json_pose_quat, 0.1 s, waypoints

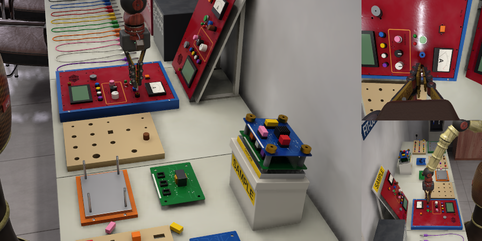R 556 261 915, 0 0 -100, 94 34 0, 4. Base. Camera 736 -1279 1744, -2 84 -54, 100 3 1
{"arm": {"position": [0.556, 0.261, 0.915], "rotation": [0.001, -0.575, -0.818, 0.000], "gripper": 0.004}, "base": [0.000, 0.000, 0.000]}

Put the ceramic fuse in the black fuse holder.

{"arm": {"position": [0.555, 0.262, 0.913], "rotation": [-0.002, -0.575, -0.818, 0.001], "gripper": 0.000}, "base": [0.001, 0.000, 0.000]}
